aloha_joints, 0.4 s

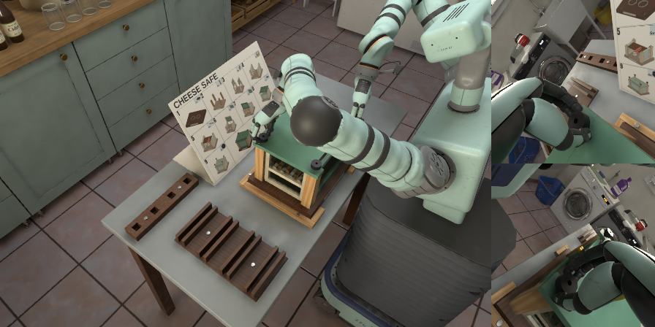R joints 127 55 -85 129 -73 46 161, 312 36 209, 1 0 -100, -19 98 0, 23, tips 12 21 104, 21 58 106, 5 56 105. L joints 141 69 -117 116 -125 119 -83, 484 265 211, 0 0 -100, -27 -96 0, 24, tips 13 -22 104, 20 -57 105, 6 -59 105. Torso joints 165. Base. Camera 92 860 917, 40 -52 -76, -80 -60 0
[2.466, 1.206, -2.050, 2.026, -2.185, 2.069, -1.450, 0.30, 0.013, -0.022, 0.104, 0.020, -0.057, 0.105, 0.006, -0.059, 0.105, 2.212, 0.964, -1.487, 2.244, -1.269, 0.803, 2.807, 0.29, 0.012, 0.021, 0.104, 0.021, 0.058, 0.106, 0.005, 0.056, 0.105, 0.165, 0.000, 0.000, 0.000]

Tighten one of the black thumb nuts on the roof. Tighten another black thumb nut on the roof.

[2.381, 1.062, -2.062, 1.694, -2.003, 2.387, -1.109, 0.41, 0.013, -0.016, 0.104, 0.020, -0.061, 0.105, 0.006, -0.063, 0.105, 2.055, 0.750, -1.343, 1.923, -1.069, 1.390, 1.642, 0.43, 0.012, 0.017, 0.104, 0.020, 0.064, 0.106, 0.005, 0.064, 0.105, 0.165, 0.000, 0.000, 0.000]
